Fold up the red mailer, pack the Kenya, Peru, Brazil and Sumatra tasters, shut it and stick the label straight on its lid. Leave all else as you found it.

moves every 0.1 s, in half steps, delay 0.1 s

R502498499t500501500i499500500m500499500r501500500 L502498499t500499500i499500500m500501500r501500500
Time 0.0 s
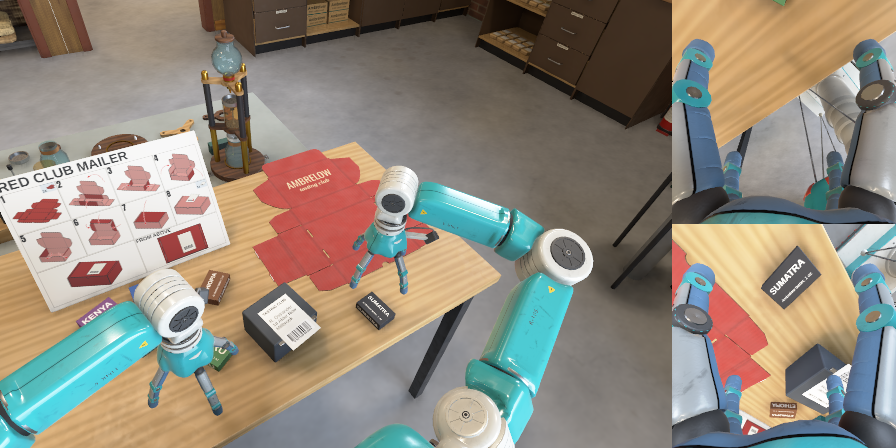C545 R536673393501600499423500436126t500427623i572500623m500572623r428500623e602632367 L454674332501600500577500564126t500573623i573500623m500427623r427500623e409629277

R502494499t500505500i495500500m500495500r505500500 L501494497t500495500i495500500m500505500r505500500
R501490497 L499490498
R499490498t500504500i496500500m500496500r504500500 Lt500495500i495500500m500505500r505500500
Rt500504500i496500500m500496500r504500500 L502494499t500496500i496500500m500504500r504500500
Ri496500500m500496500r504500500 Li495500500m500505500r505500500
Rt500503500i496500500m500496500r504500500 Lt500497500i496500500m500504500r504500500
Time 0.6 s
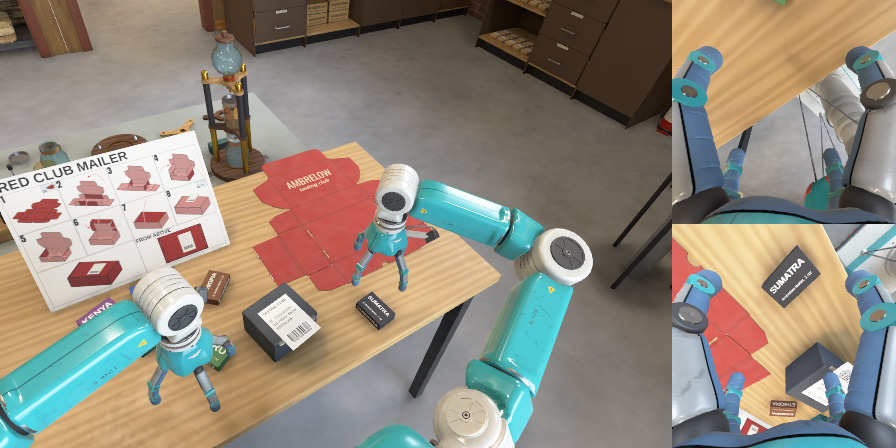C545 R536672393501600499423500436118t500434623i566500624m500566624r434500624e602631367 L454673332501600500577500564118t500566623i566500623m500434623r434500623e409628277

Rt500503500i496500500m500496500r504500500 Lt500497500i496500500m500504500r504500500
Ri496500500m500496500r504500500 Lt500497500i496500500m500504500r504500500
Rt500503500 Lt500497500i496500500m500504500r504500500
R503496497t500503500i497500500m500497500r503500500 L501496497t500497500i496500500m500504500r504500500
Rt500503500i496500500m500496500r504500500 Lt500497500i496500500m500504500r504500500
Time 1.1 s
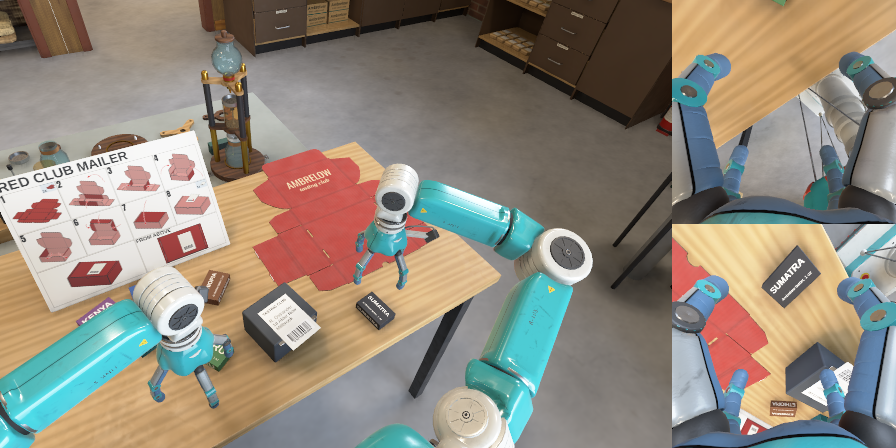C545 R536672393501600499423500436108t500439624i560500624m500560624r440500624e602631367 L454673332501600500577500564107t500561623i559500623m500441623r441500623e409628277

Rt500503500 Lt500497500i496500500m500504500r504500500
Rt500503500i496500500m500496500r504500500 Lt500497500i496500500m500504500r504500500
Rt500503500i496500500m500496500r504500500 Lt500497500i496500500m500504500r504500500
R502494499t500503500i496500500 L501496497t500497500i496500500m500504500r504500500
R501486497t500503500i496500500m500496500r504500500e501496502 L501486497t500496500i496500500m500504500r504500500e502490499
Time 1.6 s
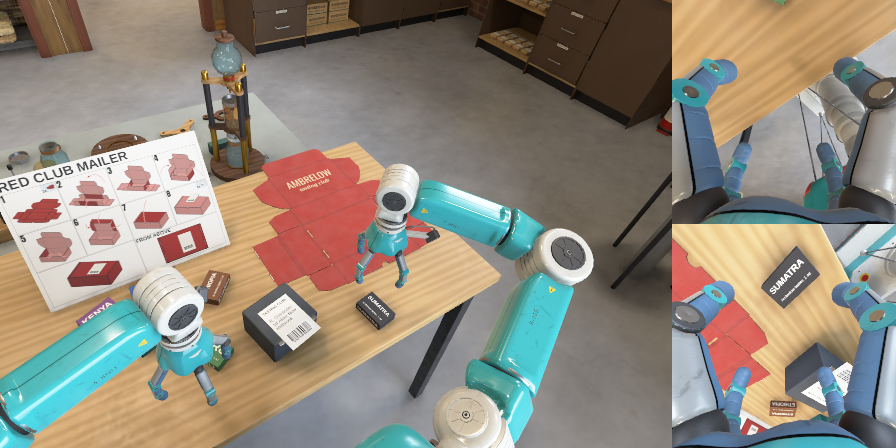C545 R536672393501600499423500436098t500443624i555500624m500555624r445500624e602631367 L454673332501600500577500564097t500556623i554500623m500446623r446500623e409628276

R501470497t500503500i496500500m500496500r504500500e501486502 L502470499t500496500i495500500m500505500r505500500e504476499
R501456497t500503500i496500500m500496500r504500500e499478503 L504456499t500496500e506464498
R501448497t500503500i496500500m500496500r504500500e496476506 L501446497t500497500i495500500m500505500r505500500e505458496
R500448500t500504500i496500500m500496500r504500500e497472503 L499448498t500497500i495500500m500505500r505500500e505456496
R500458500i496500500m500496500r504500500e499472503 L502460499t500497500i495500500m500505500r505500500e503462497
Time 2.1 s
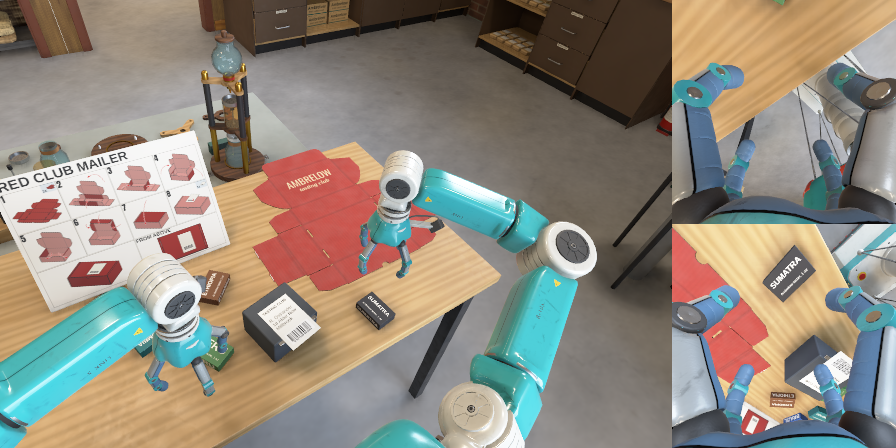C545 R536662393500600499423500436089t500448624i550500623m500550623r450500623e602625368 L454662332501600500577499564086t500551623i548500623m500452623r452500623e410618275

R500462500t500504500i496500500m500496500r504500500e499474503 L502462499t500496500i495500500m500505500r505500500e504464499
R502464499t500503500i495500500m500496500r504500500e499472503 L500462500t500496500i495500500m500505500r505500500e503464497
R501474497t500503500i495500500m500495500r505500500e501476502 L499476498t500496500i495500500m500505500r505500500e499472498
R500490500t500503500i495500500m500495500r505500500e501492502 Lt500496500i495500500m500505500r505500500
Rt500504500i495500500m500495500r505500500 L502498499t500496500i495500500m500505500r505500500
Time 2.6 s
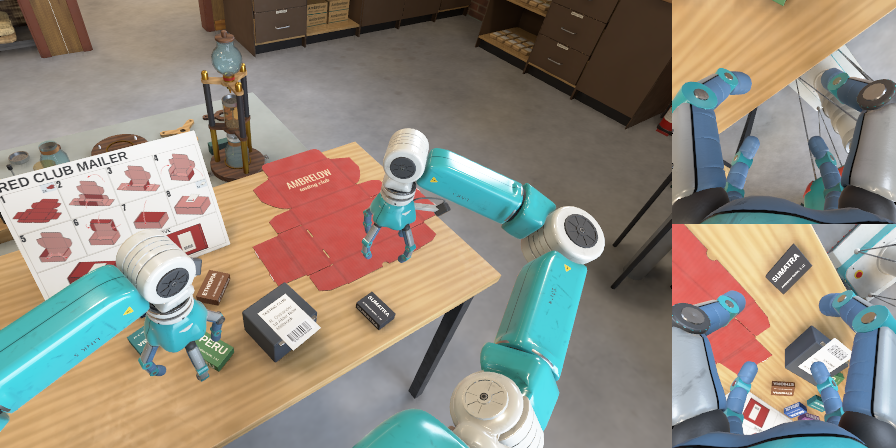C545 R536653393500600499423500436078t500452623i544500623m500544623r456500623e601619368 L454654332501600500577500564074t500546623i541500623m500459623r459500623e410610275

Rt500504500i495500500m500495500r505500500 Lt500495500i495500500m500505500r505500500
R501494497t500505500i495500500m500495500r505500500 Lt500495500i495500500m500505500r505500500
Rt500505500i495500500m500495500r505500500 Lt500495500i495500500m500505500r505500500
Rt500505500i494500500m500495500r505500500 Lt500495500i495500500m500505500r505500500 B500500501
Rt500505500i494500500m500494500r506500500 Lt500495500i495500500m500505500r505500500 B501500505
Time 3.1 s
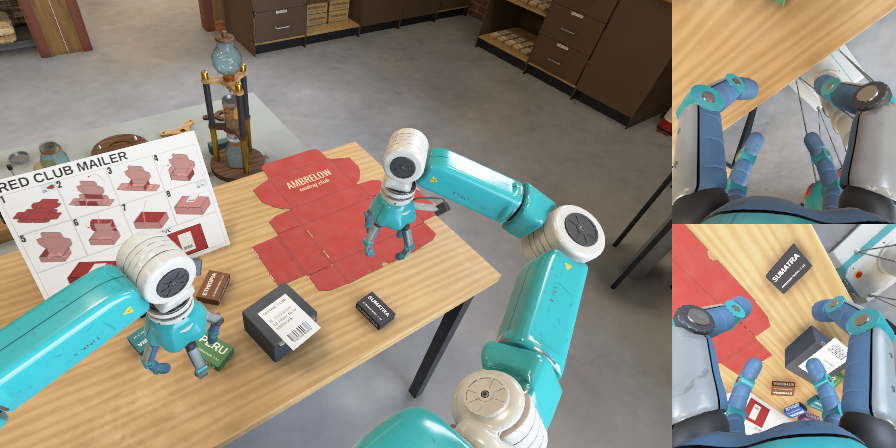C545 R536654393501600499423500436065t500459624i537500624m500538624r462500624e601619368 L454654332501600500577500564060t500539623i535500623m500465623r465500623e411611275

Rt500505500i494500500m500494500r506500500 Lt500495500i494500500m500506500r506500500 B501500512
Rt500506500i494500500m500494500r506500500 Lt500494500i494500500m500506500r506500500 B502500521
R501496497t500506500i494500500m500494500r506500500 Lt500494500i494500500m500506500r506500500 B503501529
Rt500506500i494500500m500494500r506500500 Lt500494500i494500500m500506500r506500500 B503502535
Rt500506500i494500500m500494500r506500500 Lt500494500i494500500m500506500r506500500 B504503540
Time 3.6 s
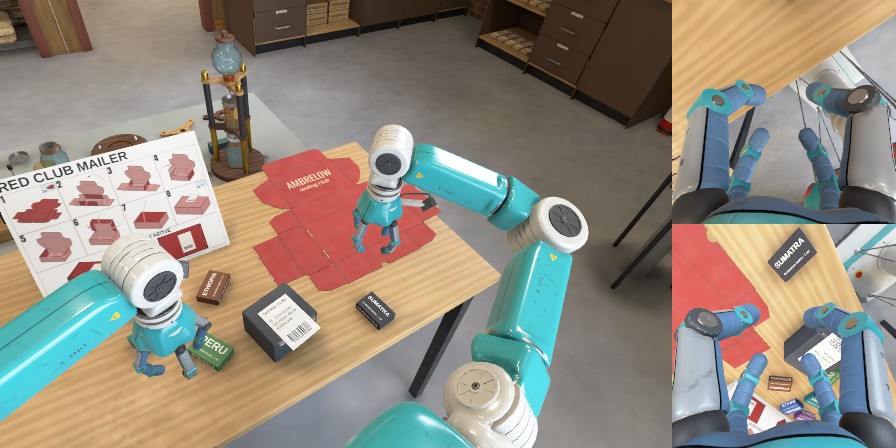C545 R526654396500600499428500431049t500467624i529500624m500530624r470500624e591620377 L449654329501600500572500569044t500531623i527500623m500473623r473500623e409611268

R497498499t500506500i494500500m500494500r506500500 L497498499t500494500i494500500m500506500r506500500 B505504545
Rt500506500i494500500m500494500r506500500 L497498499t500494500i494500500m500506500r506500500 B506506549
Rt500506500i494500500m500494500r506500500 Lt500494500i494500500m500506500r506500500 B506507553
Rt500506500i494500500m500494500r506500500 Lt500494500i494500500m500506500r506500500 B507509555
Rt500506500i494500500m500494500r506500500 Lt500494500i494500500m500506500r506500500 B508512560
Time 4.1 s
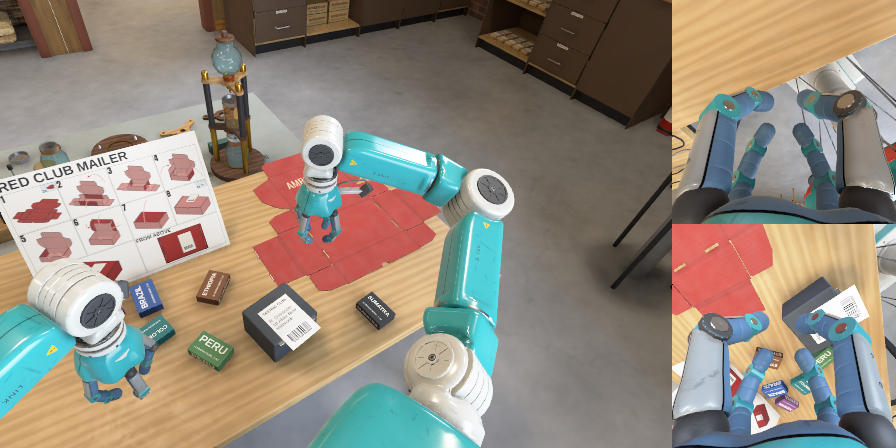C545 R495654398501600499443500418032t500476624i521500624m500521624r479500624e561620394 L432654318501600500557500582027t500522623i519500624m500481624r481500624e406611249

Rt500506499i494500499m500494499r506500499 Lt500494500i494500500m500506500r506500500 B508514563
R497498499t500506499i494500499m500494499r506500499 Lt500494500i494500500m500506500r506500500 B509516566
Rt500506500i494500500m500494500r506500500 Lt500494499i494500499m500506499r506500499 B511518569
Ri495500500m500495500r505500500 L497498497t500494499i494500499m500506499r506500499 B512521568
Rt500504500i495500500m500495500r505500500 Lt500495500i494500500m500506500r506500500 B512522564
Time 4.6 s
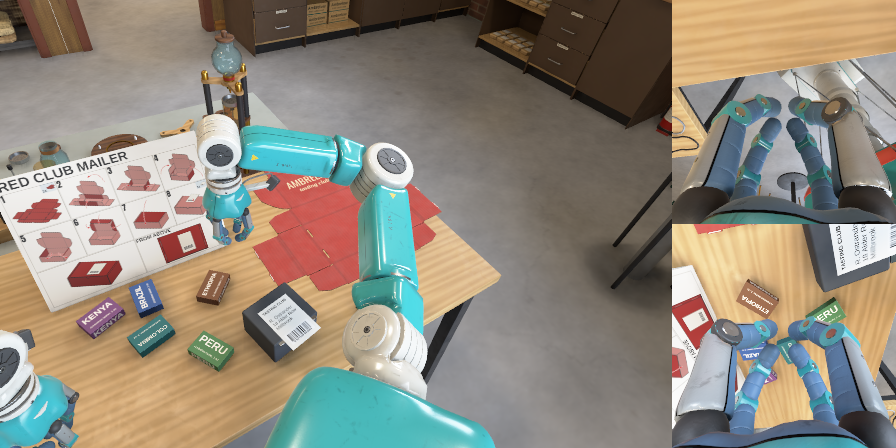C545 R450654391501600499470500405015t500485623i513500623m500513623r487500623e512620406 L414654296501600500530500595010t500513623i511500623m500489623r489500623e409611221

Rt500505500i494500500m500494500r506500500 Lt500496500i495500500m500505500r505500500 B512525560
Rt500505500i494500500m500494500r506500500 Lt500496501i495500500m500506500r505500500 B511528558
Rt500505500i494500500m500494500r506500500 Lt500495500i495500499r505500499 B511530560
Rt500505500i495500499m500494499r506500499 Lt500494500 B511533560
Rt500506500 Lt500496498i493500497m500508497r507500497 B510535557
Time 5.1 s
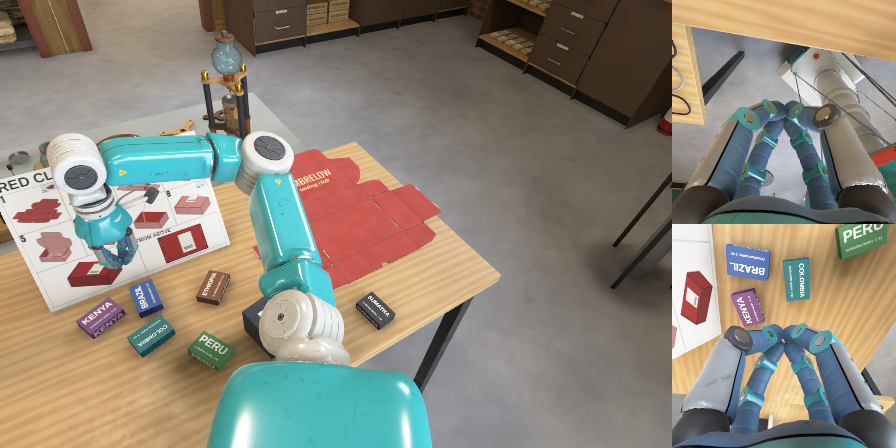C545 R405654370501600500501500400004t500491624i507500625m500508625r492500624e460620404 L400654268501600500499500600002t500508624i507500625m500492625r493500625e418611196

Rt500505499m500496498r504500498 Lt500494496i490500495m500511494r510500495 B509538555
Rt500506497i490500495m500490495r510500495 Lt500494496m500510495 B509540552
Rm500489495 B509543548
B508545545
B506547539
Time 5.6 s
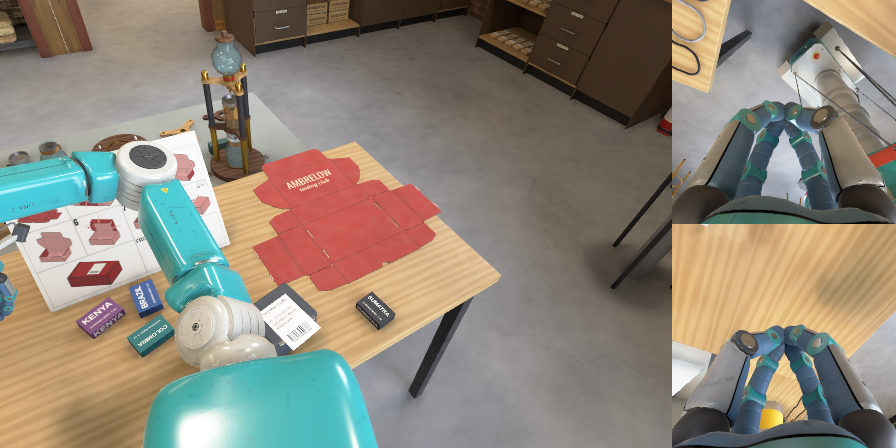C545 R371654340501600500529500404001t500493624i506500625m500507625r494500624e415620389 L395654241501600501471500596001t500507624i507500625m500493625r493500625e431611177

B505550534
Lm500509495 B505552528
Rt500505497m500491495 B504554523
R502498499i491500496 Li491500495r509500495 B502555518
Rr509500496 B501557511
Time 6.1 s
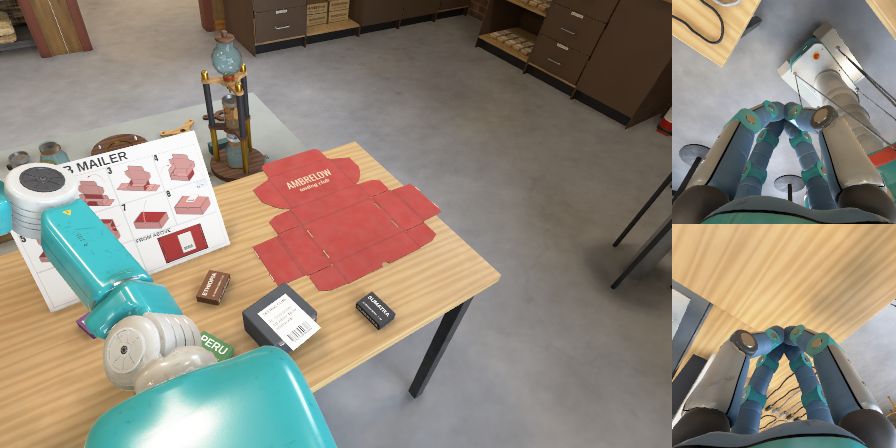C545 R352654314501600500547500412001t500492624i506500625m500507625r494500625e387620372 L394654221500600501453500588001t500507624i507500625m500493625r493500625e442611166

R503496503i492500495 Li492500495r508500495 B500558504
Ri492500495r508500495 Lt500495497 B498560497
Rr508500495 Lm500508495 B497561491
L505496507 B495560496
Li492500496r508500496 B491559504
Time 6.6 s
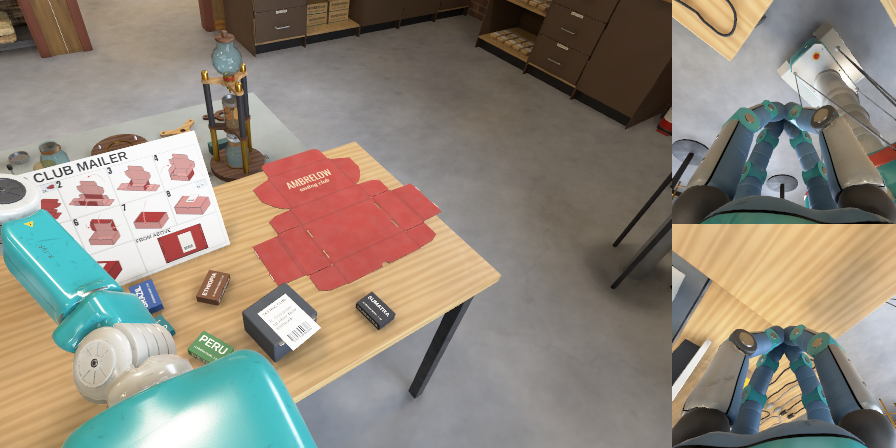C545 R349654311501600500549500413001t500492624i506500624m500507625r494500624e387620372 L394654219500600501451500587001t500507624i507500624m500493625r493500624e440611166

Rm500492495 B485558517
B479556524
B472556524
Rt500504497i493500496 B466555524
Rr507500496 Li493500496m500508496r507500496 B459554524
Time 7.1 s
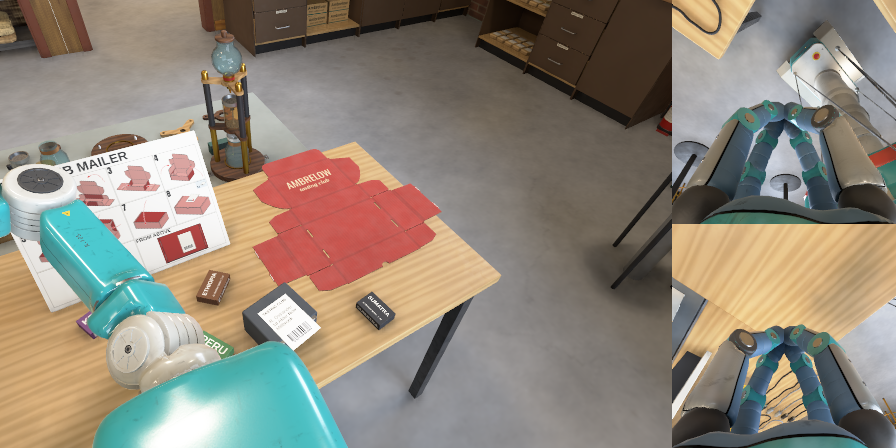C545 R359654319501600500547500412002t500492624i506500624m500507624r494500624e399620378 L401655225501600501453500588001t500507624i507500624m500493624r493500624e449611172

Rm500492496 B452554524
B447553524
Lm500507496 B442551524
Lt500496497 B436550524
B433549525
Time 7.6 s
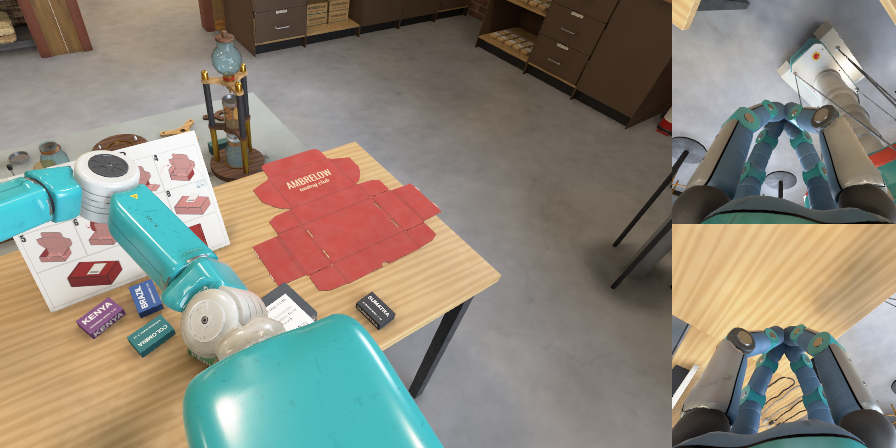C545 R382654331501600500547500412002t500492623i506500624m500507624r494500624e423620391 L424655238501600501453500589001t500507624i507500624m500493624r493500624e474611185

Rm500493496 B429548525
L503496501 B427546525
Ri494500496 B425545525
B425544525
Rr506500496 Lr506500496 B425542525
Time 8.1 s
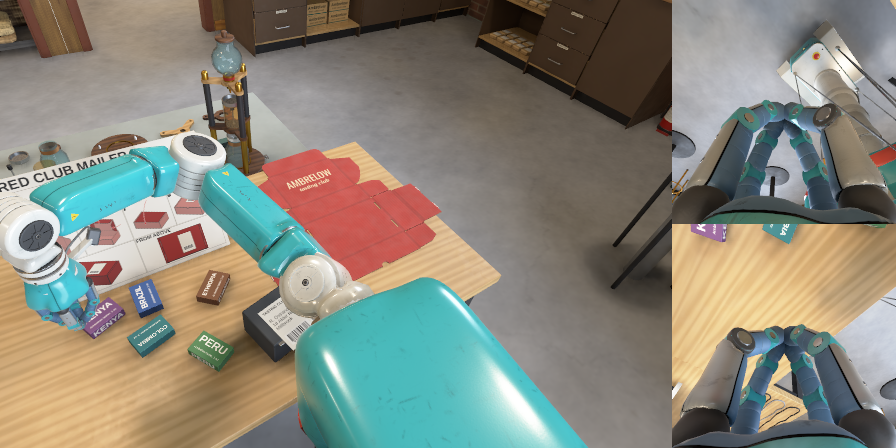C545 R416654348501600500547500412002t500492623i506500624m500507624r494500624e457620409 L458654255501600501453500589002t500508623i507500624m500493624r493500624e508611203

Li494500496m500507496 B426541525
B427540525
B430538525
Rt500504498 Lt500496498 B433537525
R500498500 Lm500506496 B437536526
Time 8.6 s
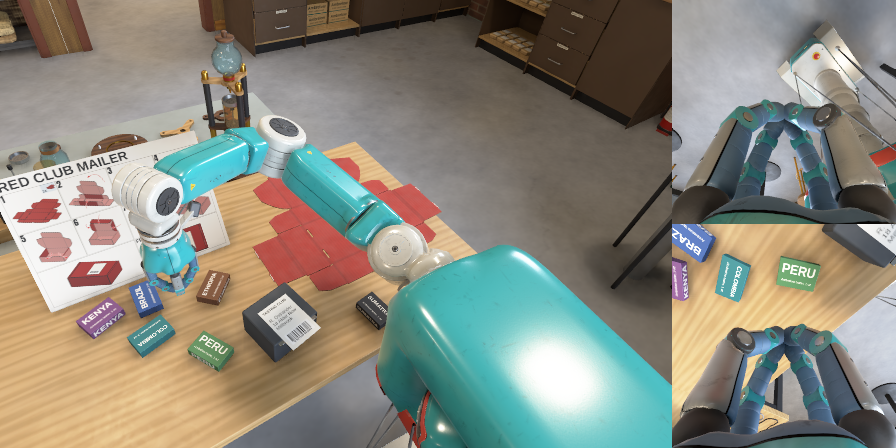C545 R450654366501600500547500412002t500492623i507500623m500507624r493500623e490620426 L492654273500600501453500589001t500507623i507500623m500493624r493500623e541611220

B441535526
Rm500494496 B446534526
B453533526
Li494500497r506500497 B459533526
Ri494500497 B464532526
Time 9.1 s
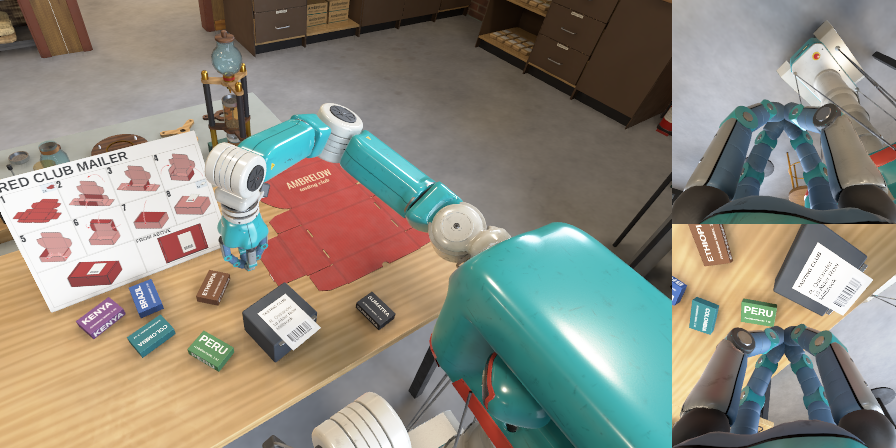C545 R474654379501600500547500412002t500492623i507500623m500508623r493500623e514620439 L517654286500600501453500589002t500507623i507500623m500493623r493500623e565611232

Rr506500497 Lm500506497 B471532526
B479531526
B486531526
Ri495500497
Rt500503498
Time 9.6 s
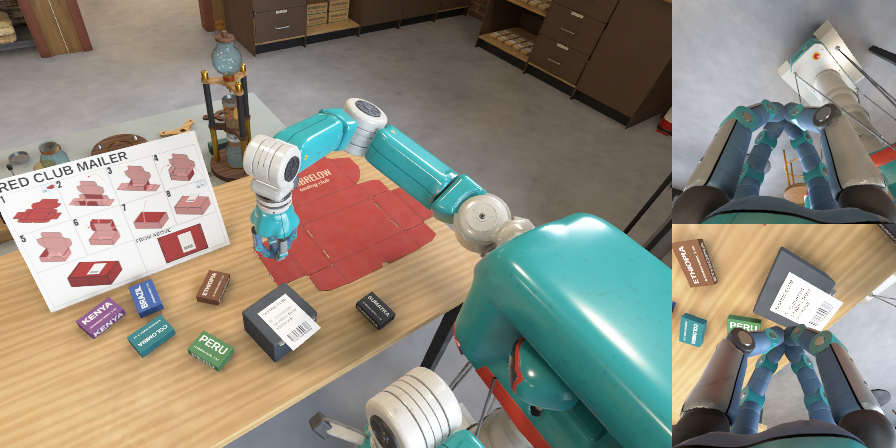C545 R483654383501600500547500412002t500492623i507500623m500508623r493500623e519620440 L526654291500600501453500588002t500507623i507500623m500493623r493500623e575611236

hold
R499498503
Rm500494497 Li495500497r505500497
Rr505500497 L503496503
R500498500
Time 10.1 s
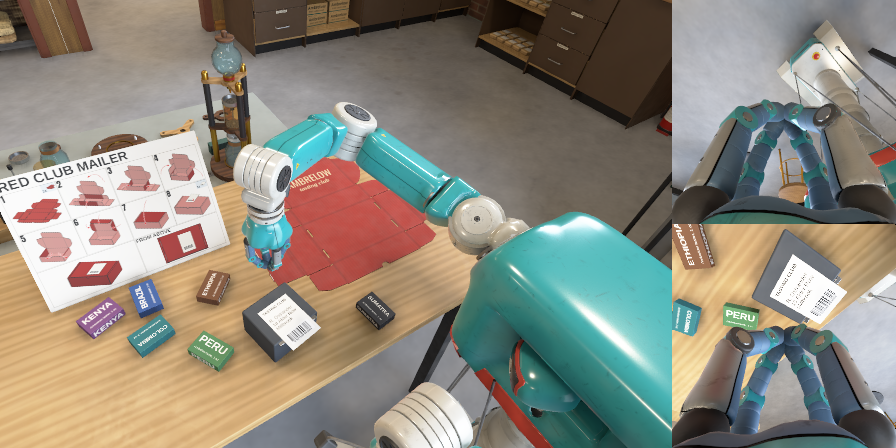C545 R481654378501600500551500414002t500492623i507500623m500508623r493500623e516620438 L528654287500600501449500586002t500507623i507500623m500493623r493500623e577611235

hold
Ri495500497
Lt500497498
B500500500
Rt500502500i501500500m500499500r499500500 B501500496
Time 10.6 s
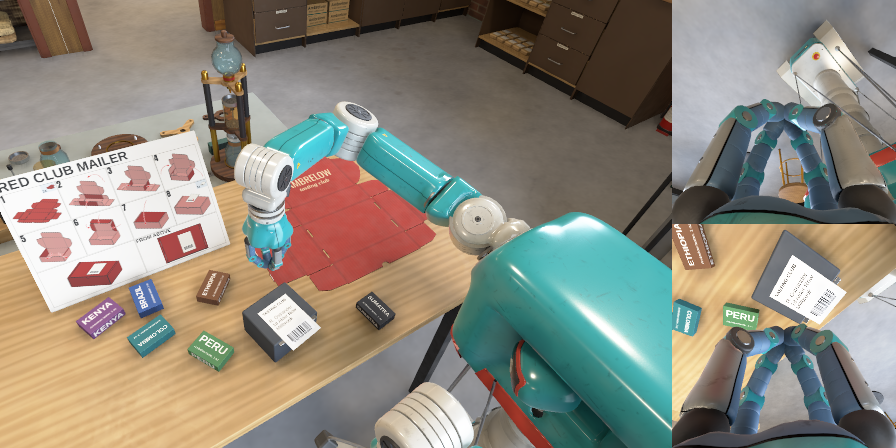C545 R481654378501600500551500414002t500492623i507500623m500508623r493500623e517620439 L528654287500600501449500586002t500508623i507500623m500493623r493500623e576611235

Rm500499500r499500500 B501500492
Rm500499500r501500500 B502500485
Rt500500499i502500499m500501499r499500499 Lt500499500i501500500m500500499r499500500 B504499475
R501498504t500502497i497500496m500497496r503500496 Li501500500m500500499r499500500 B505499467
Ri497500497 L499498503i499500500m500501500r501500500 B506497462
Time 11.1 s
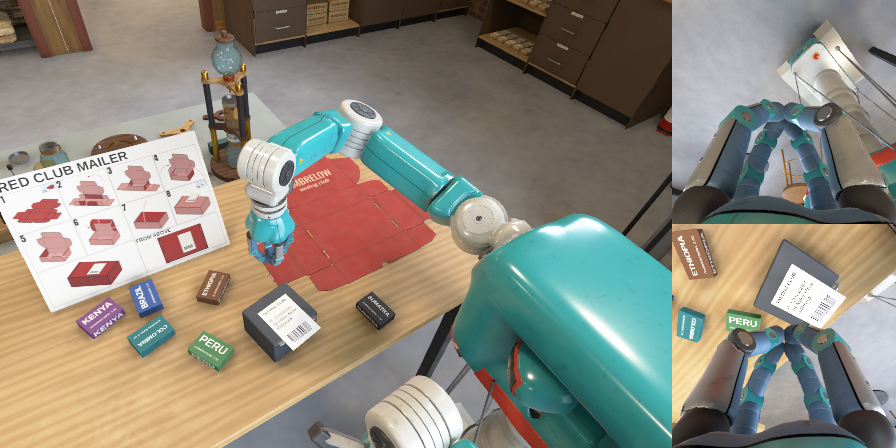C545 R483654384501600500546500411004t500492623i509500623m500509624r491500623e523619444 L524654291500600501454500589003t500508623i508500623m500492623r492500623e569611236

Rt500507495i491500494m500490493r509500493 Lt500498500i499500500m500501500r501500500 B508496458
Rt500502499i498500499m500497499r502500499 Lt500497500 B510495454
Lt500499499i501500499m500501499r499500499 B511493449
R501498502 Lt500498497i497500496m500503496r503500496 B511492446
Lt500498497m500504497 B512489447
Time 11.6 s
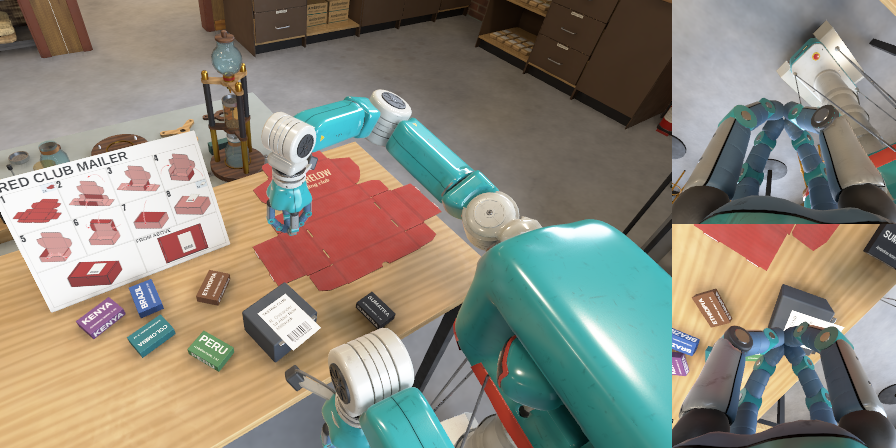C545 R492654407501600500528500404002t500492622i508500621m500508622r492500621e544619457 L514654307501600501472500596003t500508624i509500623m500491624r491500623e546611245

Lt500497498i496500497r504500497 B513487448
Rm500497498 B514485447
Li497500499r503500499 B516483446
B517480444
Rr503500499 B519478442
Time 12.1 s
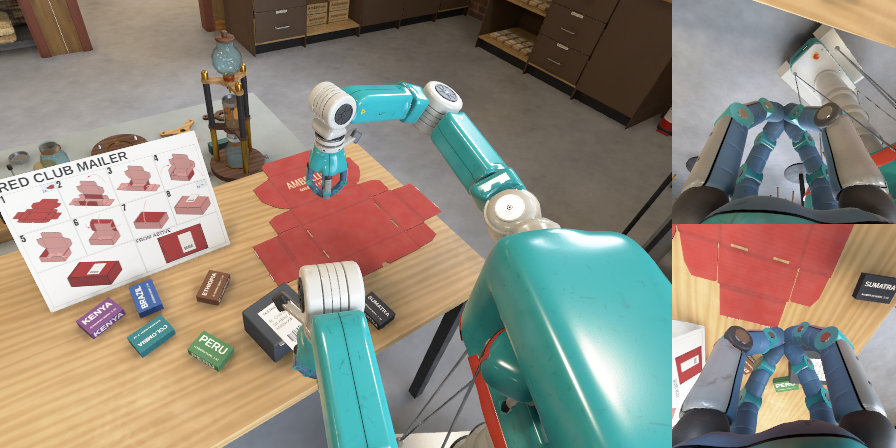C545 R511654433501600500501500400002t500492622i508500621m500508622r492500622e575619468 L505654331501600500500500600002t500507622i508500622m500492622r492500622e518611264

Rt500503499 L501498502 B519476441
Ri497500499 L501498502 B520474439
B520472439
R501498502m500496499 B519469439
R501498502 Lm500504498 B518467439
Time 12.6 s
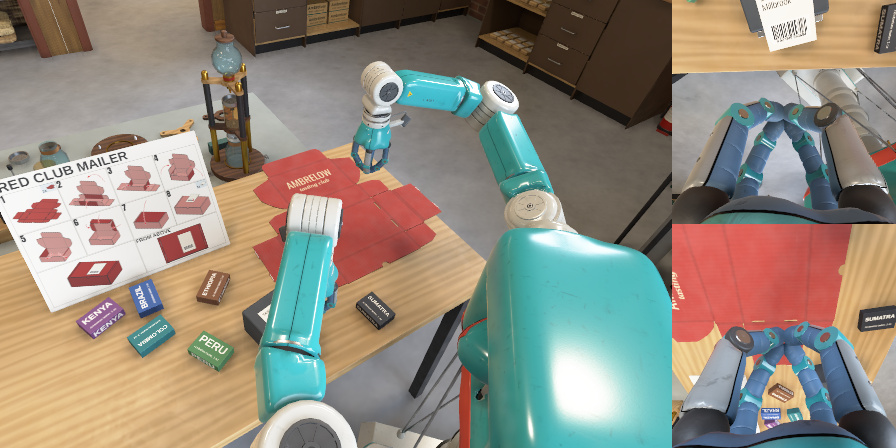C545 R537654456501600499470500405002t500493622i508500622m500508622r492500622e609619470 L500654361501600500530500595002t500507622i508500622m500492622r492500622e492611293

Lt500497499 B518464440
B518462442
B517460444
B516457446
B516455450
